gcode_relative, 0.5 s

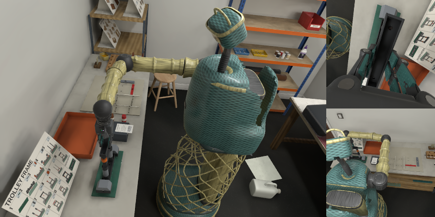R 622 263 284, 0 0 -100, 100 1 0, 31. Base. Camera 399 1040 1223, -5 -75 -65, -99 -2 10

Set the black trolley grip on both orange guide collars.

G91 G1 X-0.4 Y0.6 Z-0.3 A0.0 B0.0 C0.0 S49.6
